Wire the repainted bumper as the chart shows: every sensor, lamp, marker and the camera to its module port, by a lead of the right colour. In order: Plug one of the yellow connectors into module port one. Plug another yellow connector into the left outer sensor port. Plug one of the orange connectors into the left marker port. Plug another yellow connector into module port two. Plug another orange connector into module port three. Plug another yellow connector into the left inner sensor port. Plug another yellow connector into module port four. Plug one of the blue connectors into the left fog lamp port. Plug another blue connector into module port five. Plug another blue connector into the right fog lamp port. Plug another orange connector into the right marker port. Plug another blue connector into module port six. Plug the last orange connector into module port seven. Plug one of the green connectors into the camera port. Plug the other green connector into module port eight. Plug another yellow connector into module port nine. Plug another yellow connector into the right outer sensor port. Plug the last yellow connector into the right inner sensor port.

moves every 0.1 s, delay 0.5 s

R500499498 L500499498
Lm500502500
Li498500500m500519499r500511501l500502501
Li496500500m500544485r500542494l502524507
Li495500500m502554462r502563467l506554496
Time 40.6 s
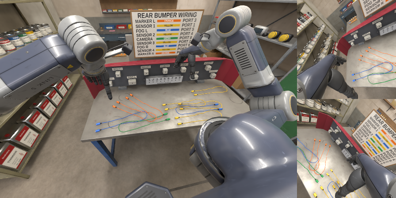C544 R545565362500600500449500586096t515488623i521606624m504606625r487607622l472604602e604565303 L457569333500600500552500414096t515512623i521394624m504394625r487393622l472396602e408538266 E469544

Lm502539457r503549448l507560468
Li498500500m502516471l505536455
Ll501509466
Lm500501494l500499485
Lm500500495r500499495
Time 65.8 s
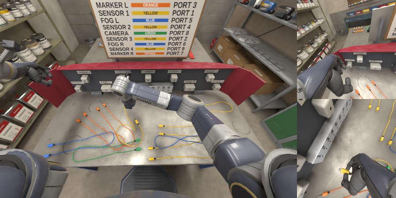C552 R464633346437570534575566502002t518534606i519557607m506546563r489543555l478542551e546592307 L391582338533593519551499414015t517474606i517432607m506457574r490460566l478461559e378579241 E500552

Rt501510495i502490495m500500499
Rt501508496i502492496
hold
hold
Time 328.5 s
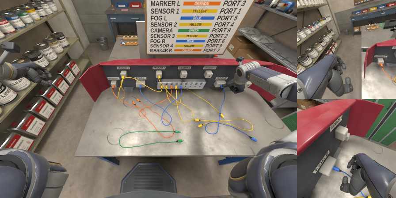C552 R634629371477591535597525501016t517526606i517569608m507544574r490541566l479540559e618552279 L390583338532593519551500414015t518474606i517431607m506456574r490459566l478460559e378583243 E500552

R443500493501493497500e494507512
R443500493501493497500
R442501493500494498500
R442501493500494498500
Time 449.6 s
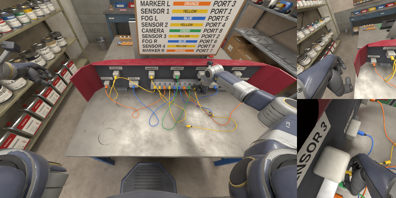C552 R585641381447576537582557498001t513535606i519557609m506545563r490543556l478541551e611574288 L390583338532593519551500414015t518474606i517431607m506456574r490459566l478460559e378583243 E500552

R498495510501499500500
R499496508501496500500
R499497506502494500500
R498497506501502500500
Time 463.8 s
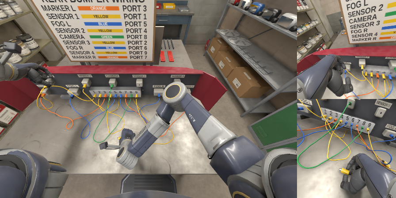C552 R462660295462592504512500599006t518531606i518561608m506543574r490540566l479539560e530577309 L390584338533593519551500414015t518474606i517431607m506456574r490459566l478460559e379583243 E500552

R501499499t502517491i504483490m500500497r500500497l501500497
R501494499t502518491i504482490m500500497r500500497
R501483499t501516492i503484492m500500497l501501498
R501473499t501512494i503488494m500500497r500500497l500500498
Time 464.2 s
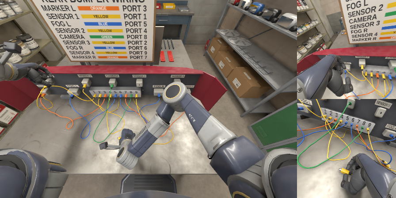C552 R462661295462592504512500599003t518532606i519558607m506543573r490540566l479539559e530577309 L390584338533593519551500414015t518474606i517431607m506456574r490459566l478460559e379583243 E500552

R501465499t500508496i501492496m500500497l500500498
R501462499t501507496m500500497r500501497l500500498
R500469499t501509496i502490495m500500497l500501498
R500479499t501511494i502488493m500501498r500501498
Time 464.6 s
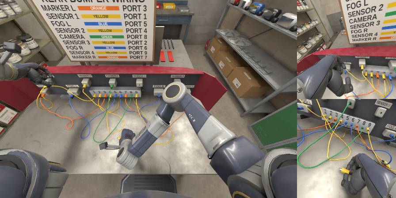C552 R462660295462593504512500599001t518534605i519557607m506543569r490540562l479539556e530577309 L390584338533593519551500414015t518474606i517431607m506456574r490459566l478460559e379583243 E500552

R501489499t500510495i502489494m500501498r500501498l500501499
Rt501507496i502491495m500501499l500501499
Rm500501499r500501499
Rr499502499
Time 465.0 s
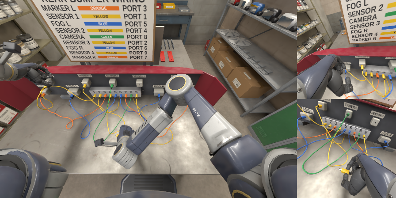C552 R463646295462593504512500599002t518534606i518558608m506543565r490540559l479540553e532569311 L390584338533593519551500414015t518474606i517431607m506456574r490459566l478460559e379583243 E500552

hold
hold
R506498502499503500500
R513496505498506501500
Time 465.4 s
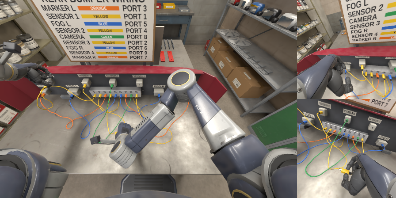C552 R462640295462593504512500599002t518534606i518558608m506544563r490542556l478541551e533565312 L390584338533593519551500414015t518474606i517431607m506456574r490459566l478460559e379583243 E500552

R525492510497511502500e525501507
R535488515495517503500
R542486518493521504500
R546485521493522504500t500510495i502489494
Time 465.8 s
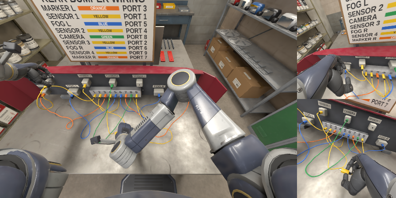C552 R463640295462593504512500599003t518534606i519558608m506545562r489543556l478542551e533565312 L390584338533593519551500414015t518474606i517431607m506456574r490459566l478460559e379583243 E500552

R548485522493523503500t500512494i502487493
R548485521492523504500t501514492i503486491
R548485520493523504500t502516491i501484489
R547484520493523504500t503515492i501485491e551498488
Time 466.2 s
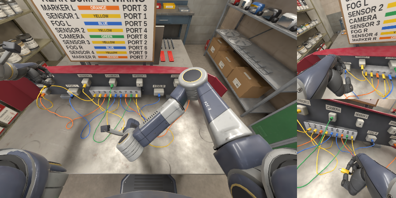C552 R472637300461592506528506596003t518534606i519558608m506545562r489543556l478542551e543565314 L391583338533593519551500414015t518474606i517431607m506456574r490459566l478460559e379583243 E500552

R547485520494524505500t503515491i503485490
R547486520495524506500t502511494i502488493
R547485520496524507500t501507497i501492496l500501499
R548484521497525508500
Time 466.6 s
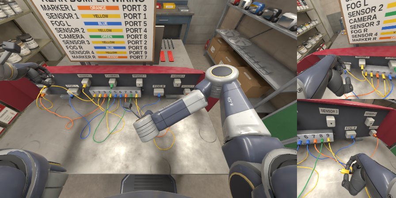C552 R495630311457590510561521576002t517534606i519557607m506545562r489543556l478542551e565563315 L390583338533593519551500414015t518474606i517431607m506456574r490459566l478460559e379583243 E500552

R548485521497525508500t502507496i498491495
R547486520496525507500i501491495l501499500e538501470
R544487520496523507500e530503472
R539490521497520506500e522502477
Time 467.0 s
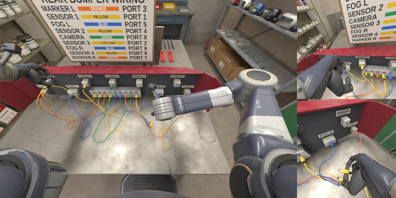C552 R515624320455587518582532548002t518534606i523557607m506545562r489543555l478542551e587562308 L390584338533593519551500414015t518474606i517431607m506456574r490459566l478460559e379584242 E500552

R528496522498515504500e512503487
R518502521499510503500
R509506520
R503508518
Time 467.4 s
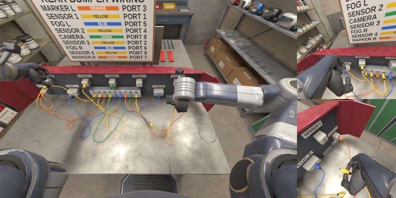C552 R535616330454583531589544513003t519534606i518558608m506545562r489543555l478542550e606560295 L390583338533593519551500414015t518474606i517431607m506456574r490459566l478460559e379583243 E500552

R500507512
R500504507
hold
hold
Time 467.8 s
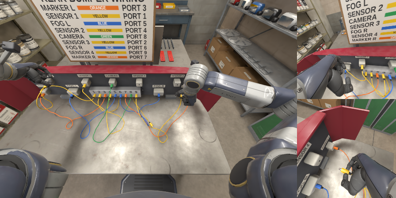C552 R546615340455581537586550494003t519534606i518558608m506545562r489543555l478542550e613562288 L390583338533593519551500414015t518474606i517431607m506456574r490459566l478460559e379583243 E500552

hold
R501500499
hold
R501500500
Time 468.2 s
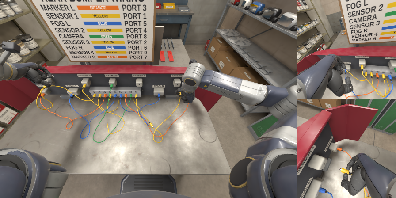C552 R546618345456581537586550494003t519534606i518558608m506545562r489543555l478542550e611563289 L390583338533593519551500414015t518474606i517431607m506456574r490459566l478460559e379583243 E500552

R500499506499499500500
R500499514497497500500
R501499519496496500500
R501499520497496500500
R501499517
R501499513500499500500
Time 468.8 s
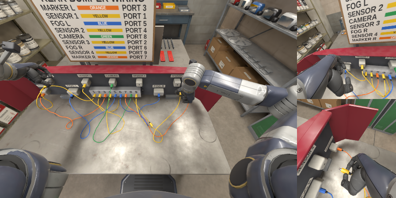C552 R546618345456581538586550494003t519534606i518558608m506545562r489543555l478542550e611563290 L390583338533593519551500414015t518474606i517431607m506456574r490459566l478460559e379583243 E500552

R501499509
R501499506
R500499506
R499499506
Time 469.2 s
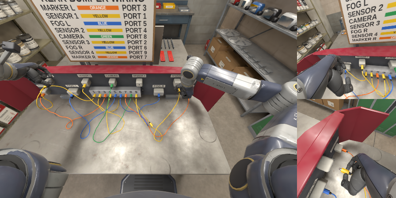C552 R546618353454583531587550496003t519534606i518558608m506545562r489543555l478542550e608562293 L390583338533593519551500414015t518474606i517431607m506456574r490459566l478460559e379583243 E500552

R500499508t501508496i502490495l500500501
R499499509t501510495i502488493
R499499510t502512494i503486492
R499499510t503514492i504484490
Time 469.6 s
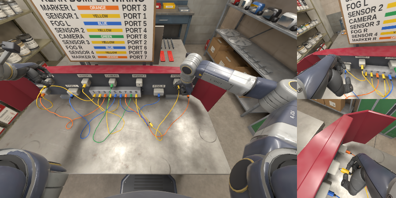C552 R546618358454583530587550497003t519534606i518558608m506545562r489543555l478542550e606562295 L390583338533593519551500414015t518474606i517431607m506456574r490459566l478460559e379583243 E500552

R499499509t504516492i504483489
R499500507t504517491i504481488
R499499506
R499498504
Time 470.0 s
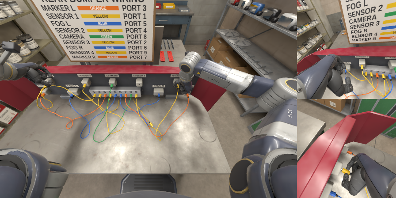C552 R546618360454583530587549497002t517534605i518558608m506545562r489543555l478542551e604562297 L390583338533593519551500414015t518474606i517431607m506456574r490459566l478460559e379583243 E500552

R500498501
R501500497
R501500495
R501500495
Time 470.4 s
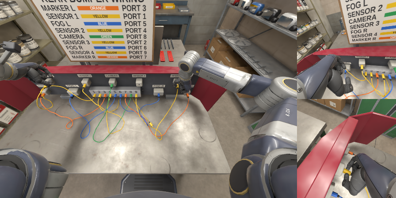C552 R545618362454583530587549496002t516535605i518558607m506545562r489543556l478542551e603562298 L390583338532593519551500414015t518474606i517431607m506456574r490459566l478460559e378583244 E500552

R501500497t503516492i504483489
R501500499t503517491i504482488
Rt503518490i504482487
hold
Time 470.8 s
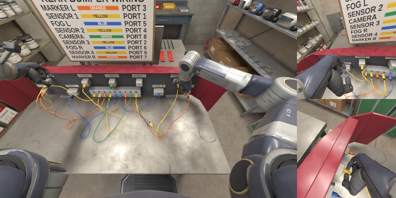C552 R546618362454583531587550497002t517535605i519558608m506545562r489543556l478542551e604561297 L390583338532593519551500414015t518474606i517431607m506456574r490459566l478460559e378583243 E500552

R501500499
Rt503516492i504483489
Rt502510495i502488493
R501500498t501504498i501496498
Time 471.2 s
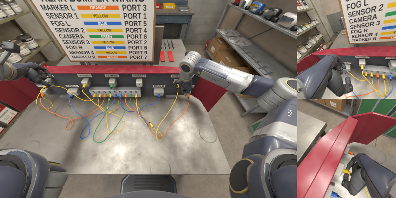C552 R546618361454583531587550497002t518535605i518557608m506545562r489543556l478542551e605561296 L390583338533593519551500414015t518474606i517431607m506456574r490459566l478460559e379583242 E500552

R501500497t500499500i500501500
R501500497t500498500i500502500
Rt500496500i500502499
Rt500496500i500503499
Rt499492501i499508500m500499505r500498504l501498503
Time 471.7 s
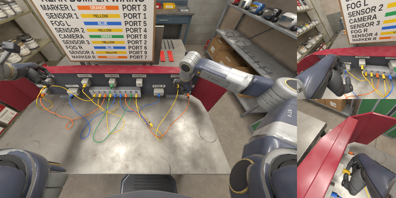C552 R546618361454583531587550497002t518534606i518558608m506545562r489543556l478542551e605561296 L390583338533593519551500414015t518474606i517431607m506456574r490459566l478460559e379583243 E500552

Rt499495501m500498507l500499503
Rt499498500m500499508r501498506l501498505
R501499499m500500506l501499503
R502497498m500500504r500500504l501500502
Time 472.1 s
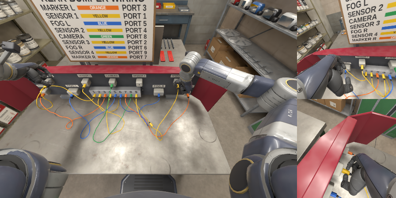C552 R546618360454583530587549497007t518531606i518560607m506545562r489543556l478542551e605561296 L390583338533593519551500414015t518474606i517431607m506456574r490459566l478460559e379583243 E500552

R504493497m500500503r500500502l500500502
R507487493r500500502l500500502
R508482487r500500502
R505480478500502500500l501500502e509494491
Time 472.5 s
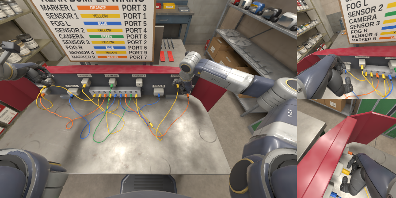C552 R546618360454583531587550497015t517525606i517568608m506543570r490541561l478539555e605561296 L390583338533593519551500414015t518474606i517431607m506456574r490459566l478460559e379583243 E500552

R501482471499506499500
R494489472499512497500r500499501
R487497475499518496500e486487513
R480504479498524494500e474475522
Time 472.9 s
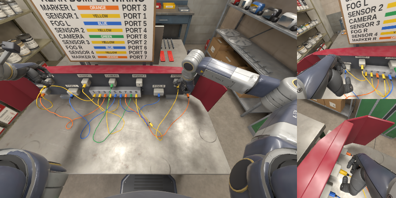C552 R548614358454583531587549497015t517526606i517568608m506543574r490541564l478539558e606560294 L390583338533593519551500414015t518474606i517431607m506456574r490459566l478460559e379583242 E500552

R477507482498528493500e462467527
R476507484498530493500e458472526
R477508484497530493500e456479523
R478509484497530494500e454485520
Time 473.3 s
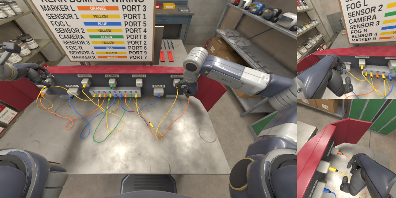C552 R547608348460585536587547485015t517526606i517568608m506543574r490540566l479539560e608557293 L390583338532593519551500414015t518474606i517431607m506456574r490459566l478460559e378583243 E500552

R478508484497530494500e458491516
R478508485495530495500e459498514
R477508485494530496500e463501511
R477509486494529496500e469509509
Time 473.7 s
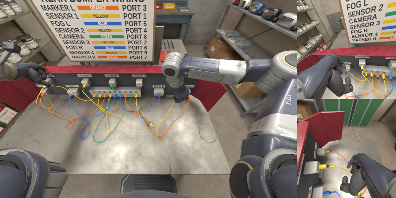C552 R538611340487589545577538449015t517526606i517568608m506543574r490540566l479539560e594545303 L390583338533593519551500414015t518474606i517431607m506456574r490459566l478460559e379583243 E500552

R478509486494529497500
R479509486494530498500
R480509487493530499500
R480509487493529500500
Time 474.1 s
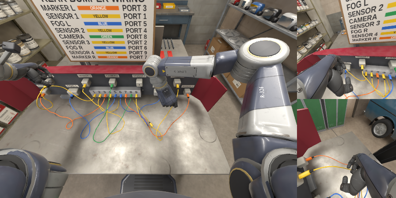C552 R529615334514591539549527417015t517526606i517568608m506543574r490540566l479539560e575541310 L390583338533593519551500414015t518474606i517431607m506456574r490459566l478460559e379583243 E500552

R480509487493529501500
R480509486493529501500
R481509487493529501500
R484511489494525501500
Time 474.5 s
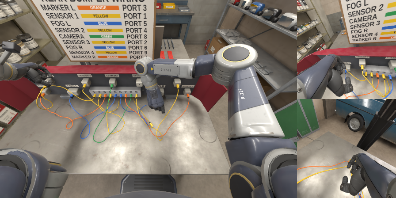C552 R520619327532593519508517402015t517526606i517568608m506543574r490540566l479539560e564546314 L390583338533593519551500414015t518474606i517431607m506456574r490459566l478460559e379583243 E500552

R488515490495520501500
R492518493497513501500
R496519496498507501500
R499516498
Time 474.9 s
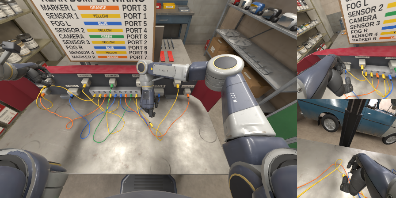C552 R511624321535593493465506407015t517526606i517568608m506543574r490540566l479539560e562554315 L390583338533593519551500414015t518474606i517431607m506456574r490459566l478460559e379583243 E500552

R501511499
R501505499501500500500
hold
hold
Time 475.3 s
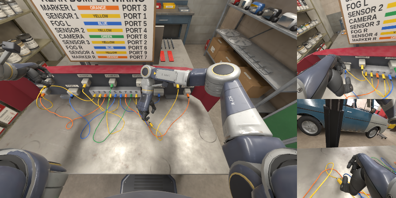C552 R505630317530593478442500419015t517526606i517568608m506543574r490540566l479539560e565561315 L390583338533593519551500414015t518474606i517431607m506456574r490459566l478460559e379583243 E500552

hold
hold
R504510501500506500500
R506522502500513500500
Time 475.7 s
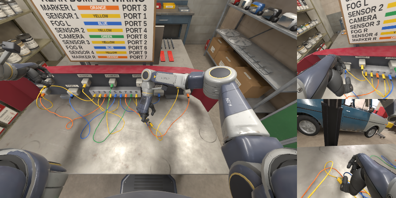C552 R505635317530593477440500420015t517526606i517568608m506543574r490540566l479539560e564564314 L390583338533593519551500414015t518474606i517431607m506456574r490459566l478460559e379583242 E500552

R508529503500517500500
R509530504500518501500
R509530504500517501500
R507529503501515500500
R504524502501509500500
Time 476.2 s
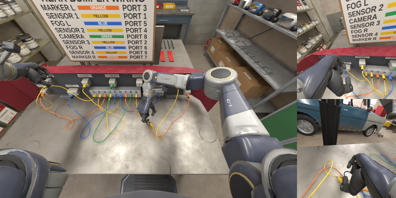C552 R506638317529593476436500424015t517526606i517568608m506543574r490540566l479539560e565565314 L390583338533593519551500414015t518474606i517431607m506456574r490459566l478460559e379583243 E500552

R502519501
R502516500
R502515499
R503513500501500499500i498503504
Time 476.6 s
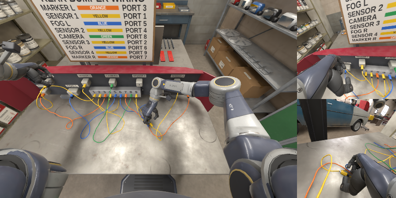C552 R508651319521593469418499443015t517526606i517568608m506543574r490540566l479539560e572573312 L390583338533593519551500414015t518474606i517431607m506456574r490459566l478460559e379583243 E500552

hold
Ri497507509
Ri496509510
Ri496510511
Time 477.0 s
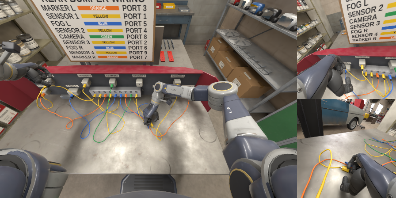C552 R509658320519593468415498447013t517526606i519565603m506543574r490540566l479539560e573578311 L390583338533593519551500414015t518474606i517431607m506456574r490459566l478460559e379583243 E500552

Ri496511511
Rt500503500i497506509
Rt501505500i499501506
Ri499500506
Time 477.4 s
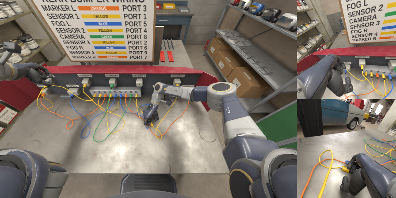C552 R508659320518593468415498447012t517526606i519563601m506543574r490540566l479539560e573579311 L390583338533593519551500414015t518474606i517431607m506456574r490459566l478460559e379583244 E500552

Rt500504500i499500506
Rt500503500
Rt500503500i499501507
Rt500503500
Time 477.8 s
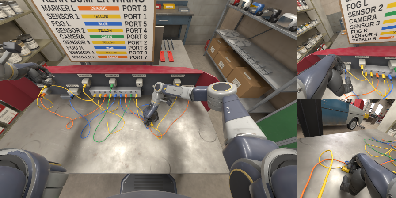C552 R508658320518593468415498447011t517527606i519563602m506543574r490540566l479539560e573578311 L390583338533593519551500414015t518474606i517431607m506456574r490459566l478460559e379583244 E500552

Rt500504500
Rt500504500i498502507
Ri498503508
Rt500503500
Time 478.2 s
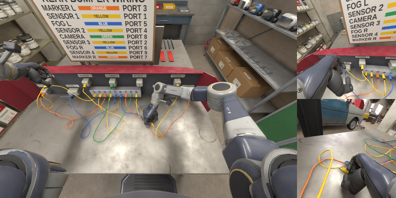C552 R508659320518593468415498447003t517533606i519558601m506543574r490540566l479539560e573578311 L390583338533593519551500414015t518474606i517431607m506456574r490459566l478460559e379583244 E500552

Rt500498500i499502508
Ri499502507
R506510501
Ri499502507
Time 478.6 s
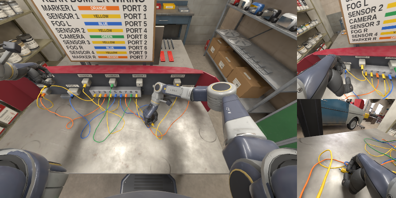C552 R508659320518593468415498447000t518537606i520554600m506543574r490540566l479539560e573578311 L390583338533593519551500414015t518474606i517431607m506456574r490459566l478460559e379583244 E500552

hold
Ri498503508
hold
Ri498504509
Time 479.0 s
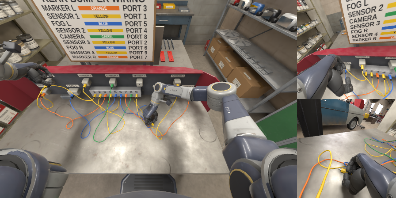C552 R508658320518593468415498447000t517536607i520552601m506543574r490540566l479539560e573578311 L390583338533593519551500414015t518474606i517431607m506456574r490459566l478460559e379583244 E500552

Ri498504509
hold
Ri498505509
Ri498505509
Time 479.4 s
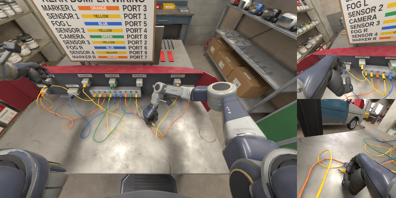C552 R509659320519593468415499447000t517535607i521547599m506543574r490540566l479539560e573578311 L390583338533593519551500414015t518474606i517431607m506456574r490459566l478460559e379583244 E500552

R503508498
Ri498505509
Rt500506497i498503507
Rt501514493i500497504m500500498r500501498l500500498
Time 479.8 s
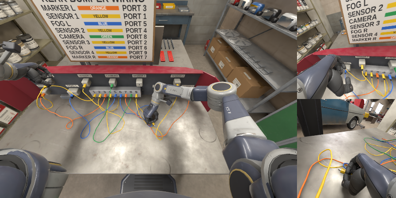C552 R509659320519593468415499447000t518534607i521545599m506543574r490540566l479539560e573578311 L390583338533593519551500414015t518474606i517431607m506456574r490459566l478460559e379583243 E500552

Rt502522487i501492500m500500497r500500497
Rt503525484i501490498m500500497r500500497l501500497
R503505498m500500497r500500497
R502501498m500500497r500500497l501500498
